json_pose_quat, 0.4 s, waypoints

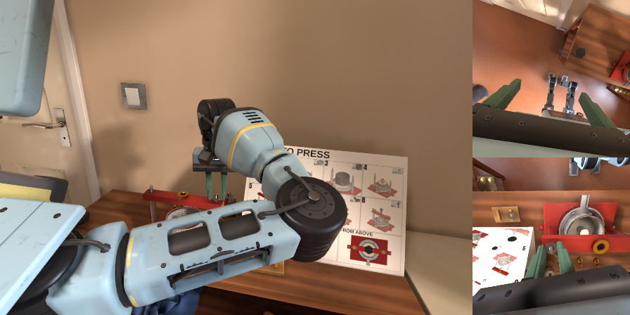R 439 -382 164, 0 0 -100, -14 99 0, 22. L 388 191 351, 0 0 -100, 0 -100 0, 110. Base. Camera -105 -489 484, 93 10 -36, 12 -99 4
{"right": {"position": [0.439, -0.382, 0.164], "rotation": [0.001, 0.072, -0.997, 0.001], "gripper": 0.022}, "left": {"position": [0.388, 0.191, 0.351], "rotation": [0.001, 1.000, 0.001, 0.000], "gripper": 0.110}, "base": [0.000, 0.000, 0.000]}

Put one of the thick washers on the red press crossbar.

{"right": {"position": [0.439, -0.382, 0.156], "rotation": [0.000, 0.072, -0.997, 0.001], "gripper": 0.000}}
